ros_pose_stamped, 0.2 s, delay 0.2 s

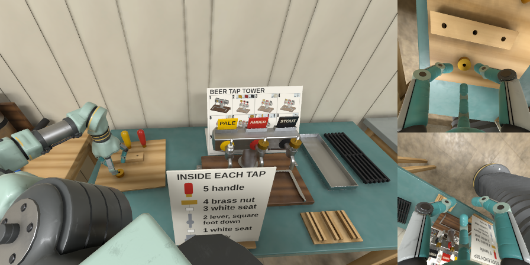R 396 -258 370, 0 0 -100, -79 62 0, 35, tips 0 -25 147, 22 13 147, -22 13 146. L 183 624 74, 0 0 -100, 100 5 0, 47, tips 0 31 147, 27 -16 147, -27 -16 147. Base. Head 45 42. Camera 82 61 669, 53 52 -67, 71 -71 0
right_pose: {position: {x: 0.3960, y: -0.2580, z: 0.3697}, orientation: {x: -0.439, y: 0.899, z: -0.001, w: 0.002}}
right_gripper: {position: 0.0354}
right_thumb: {thumb_x: 0.0000, thumb_y: -0.0254, thumb_z: 0.1470}
right_index: {index_x: 0.0223, index_y: 0.0129, index_z: 0.1469}
right_middle: {middle_x: -0.0223, middle_y: 0.0131, middle_z: 0.1465}
left_pose: {position: {x: 0.1826, y: 0.6242, z: 0.0745}, orientation: {x: 0.687, y: 0.726, z: 0.000, w: 0.001}}
left_gripper: {position: 0.0469}
left_thumb: {thumb_x: 0.0000, thumb_y: 0.0311, thumb_z: 0.1468}
left_index: {index_x: 0.0272, index_y: -0.0160, index_z: 0.1465}
left_middle: {middle_x: -0.0274, middle_y: -0.0156, middle_z: 0.1466}
base: {forward: 0.0000, left: 0.0000, turn_left: 0.000}
head: {pan: 0.784, tilt: 0.732}

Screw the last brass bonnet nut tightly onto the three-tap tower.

right_pose: {position: {x: 0.3958, y: -0.2582, z: 0.3698}, orientation: {x: -0.439, y: 0.899, z: 0.000, w: 0.002}}
right_thumb: {thumb_x: 0.0000, thumb_y: -0.0255, thumb_z: 0.1470}
right_index: {index_x: 0.0223, index_y: 0.0131, index_z: 0.1469}
right_middle: {middle_x: -0.0227, middle_y: 0.0135, middle_z: 0.1467}
left_pose: {position: {x: 0.1835, y: 0.6238, z: 0.0652}, orientation: {x: 0.688, y: 0.726, z: 0.000, w: 0.002}}
left_thumb: {thumb_x: 0.0000, thumb_y: 0.0312, thumb_z: 0.1468}
left_index: {index_x: 0.0273, index_y: -0.0160, index_z: 0.1465}
left_middle: {middle_x: -0.0276, middle_y: -0.0156, middle_z: 0.1465}
